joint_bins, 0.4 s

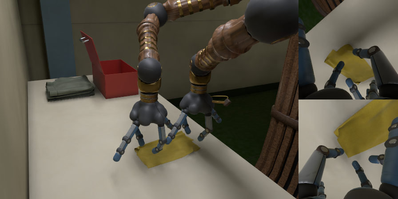R joints 39 75 -112 100 70 -72 -44, 630 -136 71, 0 0 -100, -36 93 0, 44, tips 0 -32 179, 144 0 159, 0 32 179, -146 0 157. L joints 1 82 -120 107 72 -64 34, 424 -143 71, 0 0 -100, -19 98 0, 45, tips 0 32 179, 146 0 157, 0 -32 179, -140 0 163. Torso joints 453. Base. Camera 965 577 575, -39 -84 -38, -91 42 2

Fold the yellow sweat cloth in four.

126 121 124 121 122 132 128 45 128 130 127 128 128 128 128 125 127 128 128 129 124 120 125 118 123 131 126 46 128 126 127 127 128 128 128 131 127 128 128 129 128 128 128 128
